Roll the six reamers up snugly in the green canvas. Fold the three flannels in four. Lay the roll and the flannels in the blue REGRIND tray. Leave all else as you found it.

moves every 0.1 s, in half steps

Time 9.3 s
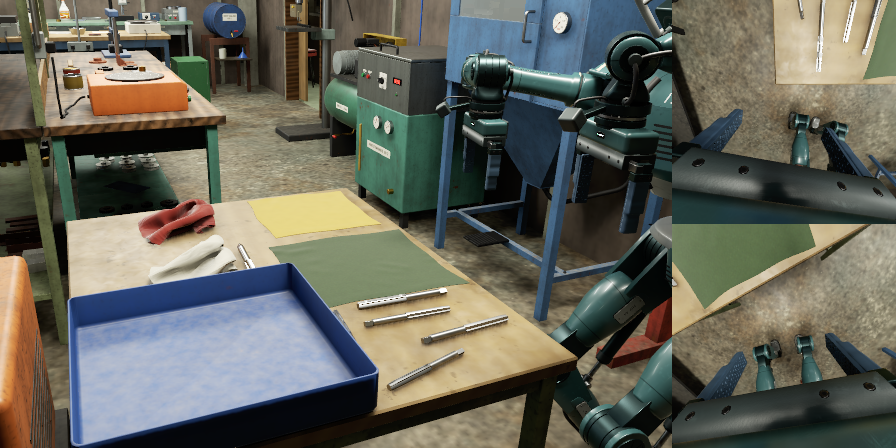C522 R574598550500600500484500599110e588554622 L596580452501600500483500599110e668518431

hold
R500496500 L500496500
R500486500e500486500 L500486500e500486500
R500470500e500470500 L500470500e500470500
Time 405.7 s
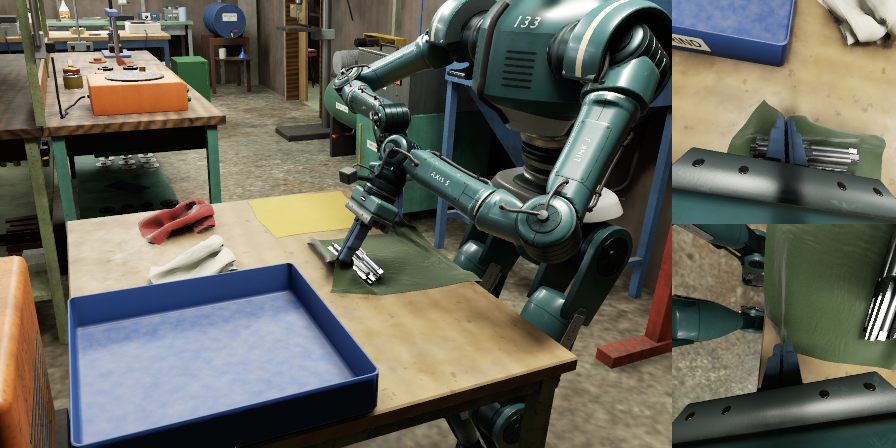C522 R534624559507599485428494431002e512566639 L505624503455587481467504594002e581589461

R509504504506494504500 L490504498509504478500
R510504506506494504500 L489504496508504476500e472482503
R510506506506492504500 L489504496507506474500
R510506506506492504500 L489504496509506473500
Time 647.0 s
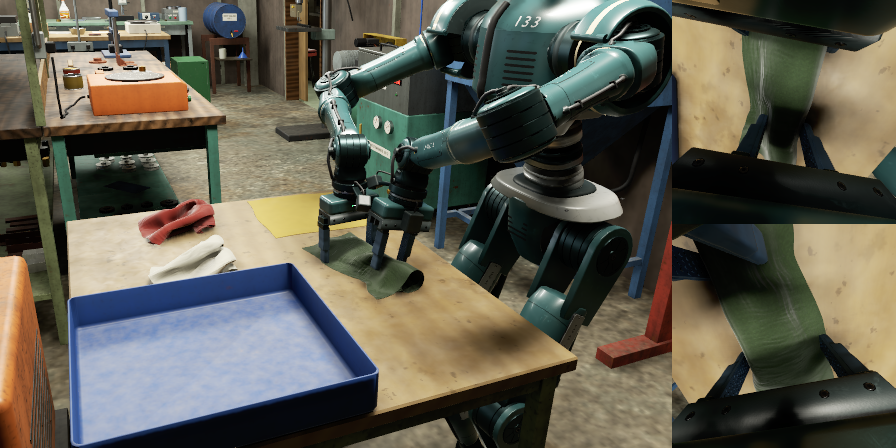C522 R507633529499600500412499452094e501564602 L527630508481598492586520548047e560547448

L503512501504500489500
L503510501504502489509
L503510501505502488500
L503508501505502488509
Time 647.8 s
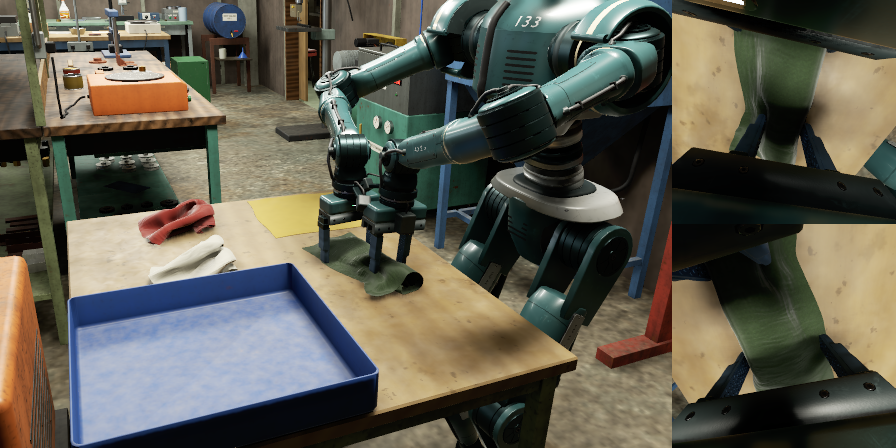C522 R507633529499600500412499452094e501564602 L527631508493600497587507548048e560547448

L504516500504500487500
L504518500504502489497
L504520500503502492496
hold
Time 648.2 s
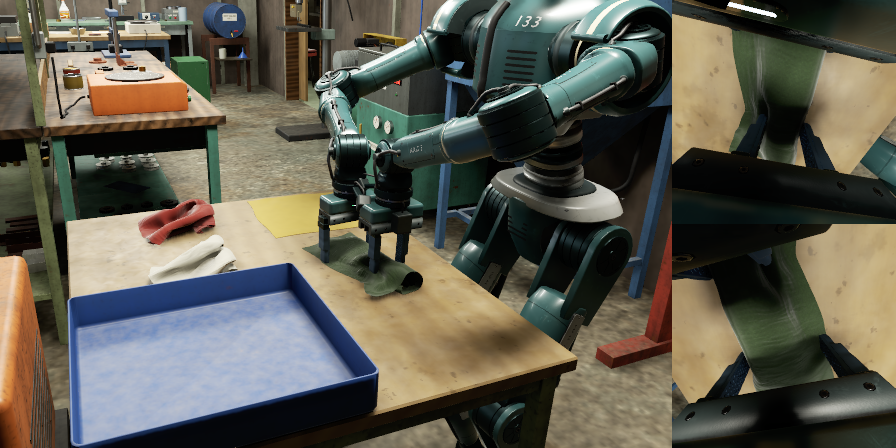C522 R507633529499600500412499452094e501564602 L527630508498600499588503548046e560547448

hold
hold
L506520499502500495497
L506520499502500495497
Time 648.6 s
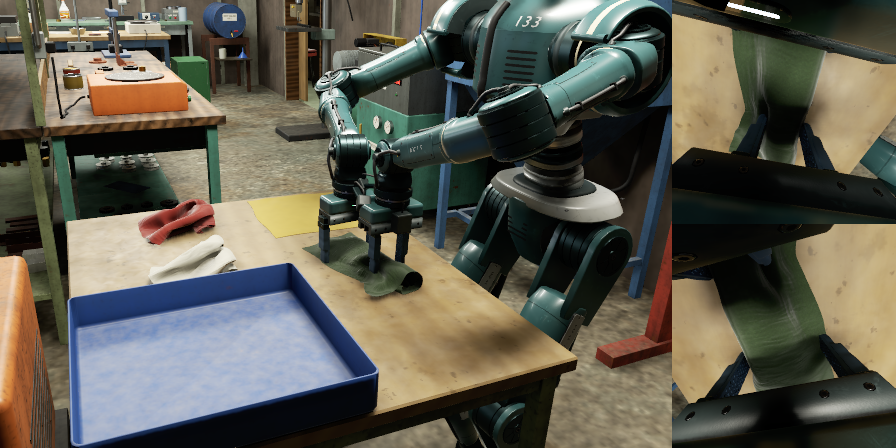C522 R507633529499600500412499452094e501564602 L527630508498600499587502548046e560547448

L506520499502502495497
L507520501502502495497
L507520501503500496497
L507520501503500496497
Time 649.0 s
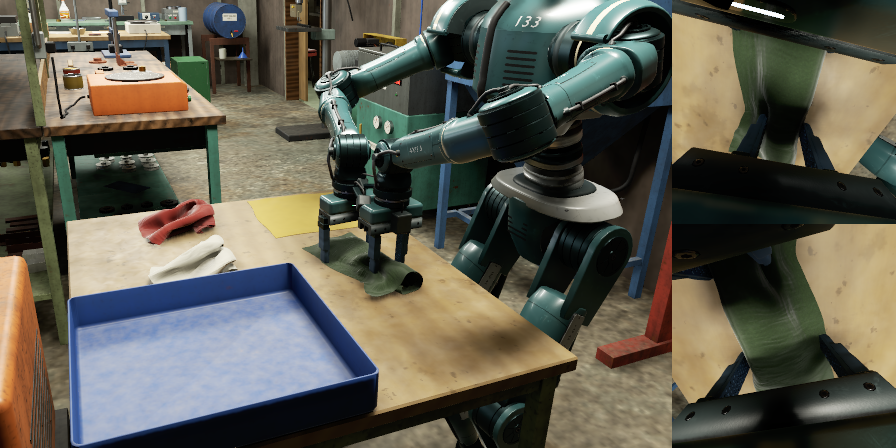C522 R507633529499600500412499452094e501564602 L527630508498600499587502549045e560547448

L506520499500502496497
hold
L507520501502502495497
L507520501503500496497
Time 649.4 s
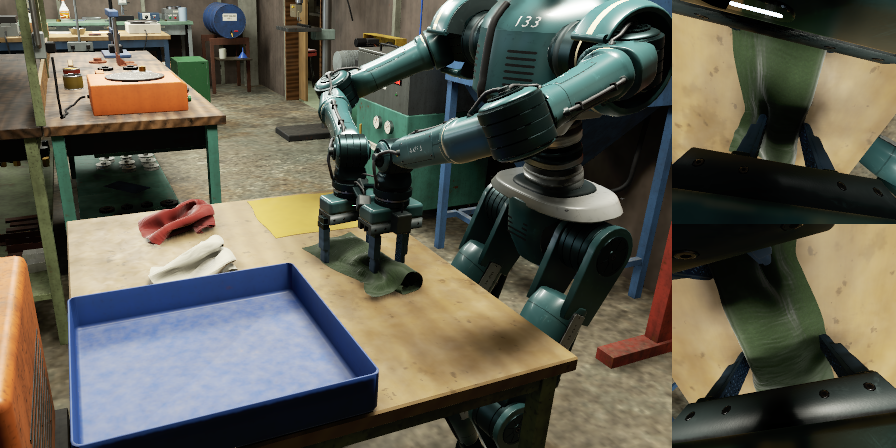C522 R507633529499600500412499452094e501564602 L527630508498600499588502548045e560547448

L507520501501500497497
L506520499500502496497
hold
hold
